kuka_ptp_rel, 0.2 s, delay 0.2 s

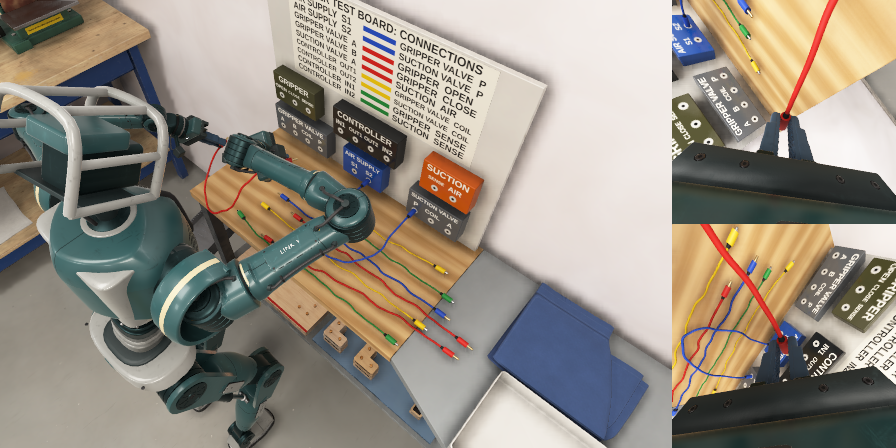R joints 106 24 -92 121 -117 85 -40, 455 -14 247, 66 11 -74, 46 72 52, 13. L joints 41 85 -55 122 71 -33 69, 465 298 110, 63 -38 -68, -23 74 -63, 13. Torso joints 406. Base. Camera -81 -668 1105, 44 40 -81, 66 -75 -1

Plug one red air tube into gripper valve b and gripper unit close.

R: PTP_REL {A1 -2.45, A2 -2.99, A3 0.92, A4 -8.18, A5 -0.64, A6 -8.48, A7 -7.60}
R: GRIP(0.0)
L: PTP_REL {A1 2.72, A2 -7.42, A3 0.55, A4 -6.22, A5 3.55, A6 -2.97, A7 -5.96}
L: GRIP(0.0)
